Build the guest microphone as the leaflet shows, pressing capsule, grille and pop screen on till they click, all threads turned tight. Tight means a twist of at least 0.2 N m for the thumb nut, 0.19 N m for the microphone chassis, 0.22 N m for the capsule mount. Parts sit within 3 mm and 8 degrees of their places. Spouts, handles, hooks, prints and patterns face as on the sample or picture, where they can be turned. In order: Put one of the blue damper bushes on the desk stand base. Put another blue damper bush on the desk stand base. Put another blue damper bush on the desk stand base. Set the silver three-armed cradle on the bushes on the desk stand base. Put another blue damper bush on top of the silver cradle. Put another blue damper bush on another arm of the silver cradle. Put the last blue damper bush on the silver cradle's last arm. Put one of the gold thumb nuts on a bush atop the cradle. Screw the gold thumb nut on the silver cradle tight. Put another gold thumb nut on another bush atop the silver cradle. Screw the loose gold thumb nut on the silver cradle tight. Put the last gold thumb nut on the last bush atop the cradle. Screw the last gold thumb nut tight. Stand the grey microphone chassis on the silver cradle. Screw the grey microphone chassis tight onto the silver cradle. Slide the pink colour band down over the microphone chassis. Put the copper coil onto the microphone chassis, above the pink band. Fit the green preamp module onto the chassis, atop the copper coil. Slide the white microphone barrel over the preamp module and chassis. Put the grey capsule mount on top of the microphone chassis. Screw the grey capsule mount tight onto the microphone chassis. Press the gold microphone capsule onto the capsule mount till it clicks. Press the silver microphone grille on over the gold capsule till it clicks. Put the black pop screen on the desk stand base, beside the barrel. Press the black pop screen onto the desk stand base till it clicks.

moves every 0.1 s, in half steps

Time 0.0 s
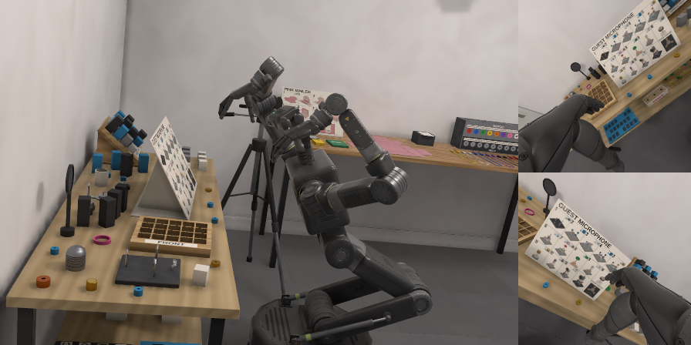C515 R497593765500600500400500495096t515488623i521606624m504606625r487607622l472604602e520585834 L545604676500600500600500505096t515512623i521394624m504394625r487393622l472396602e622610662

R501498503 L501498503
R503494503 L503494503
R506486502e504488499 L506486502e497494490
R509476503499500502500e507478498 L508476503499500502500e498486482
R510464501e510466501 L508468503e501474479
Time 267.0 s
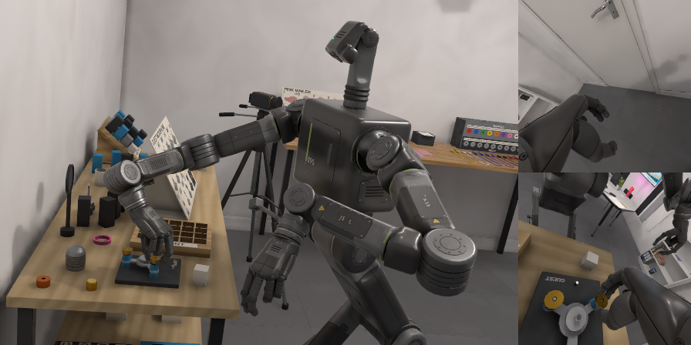C515 R457655576500600500593500463019t515529624i523563625m506563625r490540563l479539557e474600646 L521638505500600500552500586045t515483624i524423626m507424626r490460566l478461560e600594485

R501498504500592500500t501511498i499494499m500493498r500500497
R501498504498602500500t501513496i499493498m500492497r500500497l500500498
R502498502498602500500t501515496i499492498m500491497r500500497l500500498
R500498502498598500500t502518494i499491497m499490496l500500498
R502498502498592500500r500501498l500501498e507506564
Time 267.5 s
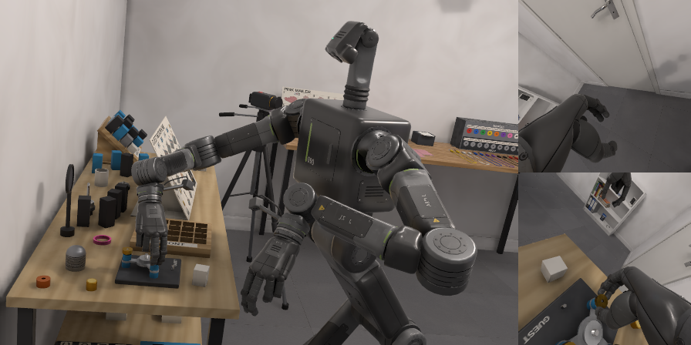C515 R457655576500600500532501405019t514529624i524563625m506563625r490540559l479540553e475607670 L521638506500600500552500586045t515483624i524423626m507424626r490460566l478461560e600594485

R502498502498584500500l500501498
R502498500500580500500r499501498
R502498500500582498500
R502498500500586500500
R502500500500594500500t504517495r500502499l500501499
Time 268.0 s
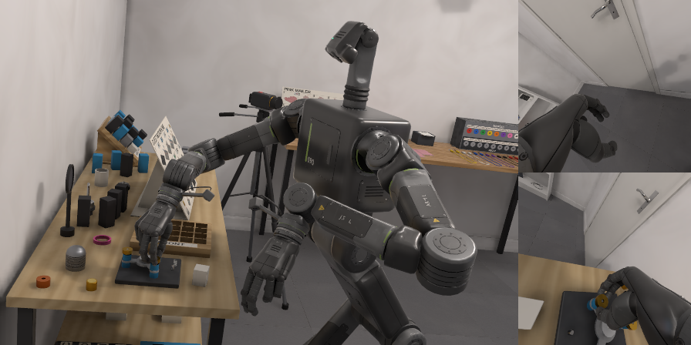C515 R457655576500600500453500412018t513530624i524562625m505562625r490541556l478541551e477610677 L521638506500600500552500586045t515483624i524423626m507424626r490460566l478461560e600594485

R502498500500598500500
R500498500500604500500
R500500500500606500500
R500498500500608500500
R500498500502604500500t505518495
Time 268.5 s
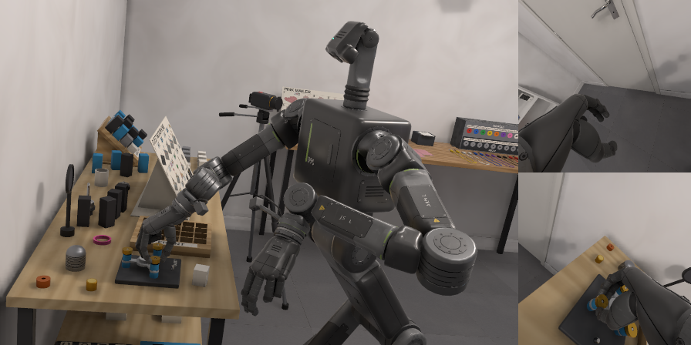C515 R457655576500600499401500484018t513529624i524562625m505562625r490543556l478542551e484621661 L521638506500600500552500586045t515483624i524423626m507424626r490460566l478461560e600594485

R500498500502586500500
R502498500502564500500e517504434
R502498500502536498500
hold
hold
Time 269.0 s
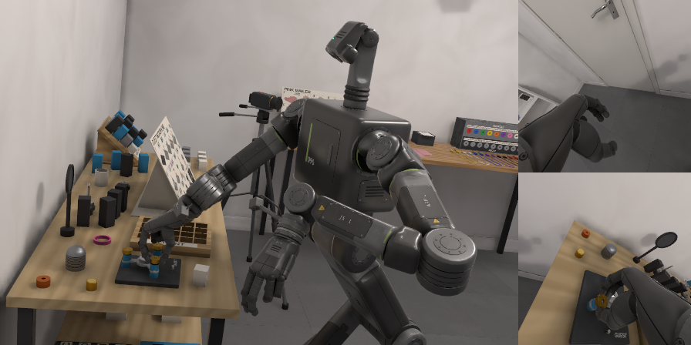C515 R458655576500600500403500523018t513530624i524562625m505562625r490543556l478542551e488623648 L521638506500600500552500586045t515483624i524423626m507424626r490460566l478461560e600594485

R500498500502494500500t505514496i498494498m501493497
R500498500500486500500t501505499i499498499m500498499
R500498500500470498500t500499500i500501500m500501500
R500500500500452498500
R500500500502428498500t500499500i500502500m500501500
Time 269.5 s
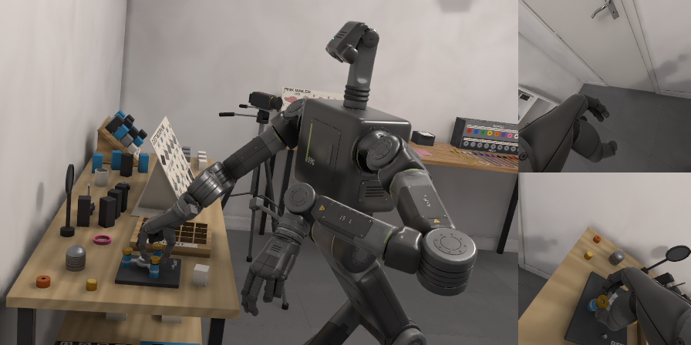C515 R457654576500600500400500497022t513527624i524563625m505564625r490543556l478542551e487623653 L521638505500600500552500586045t515483624i524423626m507424626r490460566l478461560e600594485

R502500502502408500500t500499500i500503500m500502500e470476583
R501500504500398500500t500497500m500503500
R499500506500396498500
R499498504500398498500t500499500i500502500m500502500r500499502l500499501
R500498502500400500500t501500500m500502500r500499504l500498504
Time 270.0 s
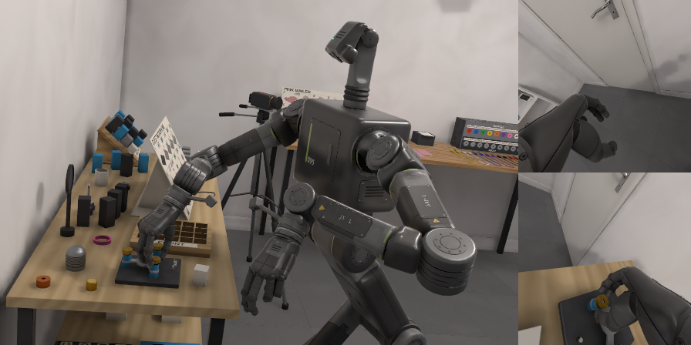C515 R458655576499600501440500420028t513524624i524567625m505568625r490542557l478541551e480615673 L521638506500600500552500586045t515483624i524423626m507424626r490460566l478461560e600594485

R500498502498406500500i500502501m501502500l501498506
R497498504498412498500t501500500r500499506l500499504
R497498504498418498500t501500500r500500504l500500503
R498498502500420498500r500501503
R500498502500420500500r500500502l501500502
